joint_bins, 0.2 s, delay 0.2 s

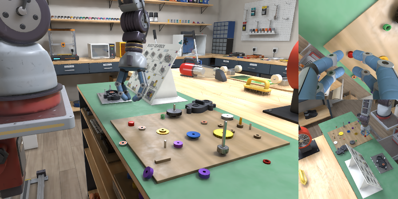R joints -24 28 137 -12 27 72, 525 113 98, -13 -16 -98, 80 -60 -1, 16, tips 19 -16 147, 18 16 147, -18 16 147, -18 -16 147. Torso joints 520. Base. Camera 288 -566 289, 39 88 -27, 91 -41 0

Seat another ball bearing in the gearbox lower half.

140 135 133 99 115 138 33 128 128 128 128 128 128 128 128 128 128 128 128 128 128 128 128
